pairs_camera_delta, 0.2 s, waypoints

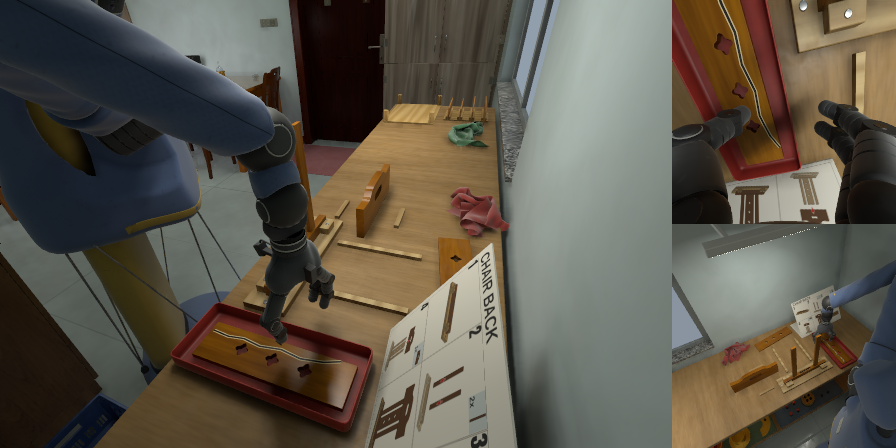R -70 180 645, 4 81 59, 60 -49 63, 87, tips 0 -56 177, 15 54 178, -15 54 178. Base. Camera 587, -6 -83 -55

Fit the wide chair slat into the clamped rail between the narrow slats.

position x=+49 y=-14 z=+17 rotation rx=+1.4 ry=+6.9 rz=+4.9 grip=+1 thumb thumb_x=+0 thumb_y=+0 thumb_z=+0 index index_x=+0 index_y=+0 index_z=+0 middle middle_x=+0 middle_y=+0 middle_z=+0 | base forward=+0 left=+0 turn_left=+0.0
